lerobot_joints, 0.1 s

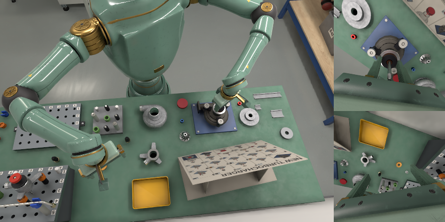R joints 107 69 -90 95 138 -123 70, 462 -421 285, 0 0 -100, 0 -100 0, 110. L joints 100 27 -109 95 118 -86 93, 481 114 135, -1 0 -100, 1 -100 0, 40. Torso joints 357. Base. Camera 683 -345 1014, -33 25 -91, 58 81 1
{"right_j1.pos": 106.9, "right_j2.pos": 69.0, "right_j3.pos": -90.2, "right_j4.pos": 95.2, "right_j5.pos": 137.9, "right_j6.pos": -123.4, "right_j7.pos": 69.7, "right_grip.pos": 100, "left_j1.pos": 100.3, "left_j2.pos": 26.6, "left_j3.pos": -109.4, "left_j4.pos": 94.8, "left_j5.pos": 118.0, "left_j6.pos": -86.0, "left_j7.pos": 92.8, "left_grip.pos": 37, "t1.pos": 357.5, "forward.pos": 0.0, "left.pos": 0.0, "turn_left.pos": 0.0}

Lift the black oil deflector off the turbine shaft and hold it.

{"right_j1.pos": 106.9, "right_j2.pos": 68.6, "right_j3.pos": -90.3, "right_j4.pos": 95.8, "right_j5.pos": 137.9, "right_j6.pos": -123.2, "right_j7.pos": 70.6, "right_grip.pos": 100, "left_j1.pos": 101.1, "left_j2.pos": 26.7, "left_j3.pos": -109.3, "left_j4.pos": 95.0, "left_j5.pos": 118.8, "left_j6.pos": -86.5, "left_j7.pos": 92.9, "left_grip.pos": 26, "t1.pos": 357.5, "forward.pos": 0.1, "left.pos": 0.0, "turn_left.pos": 0.0}
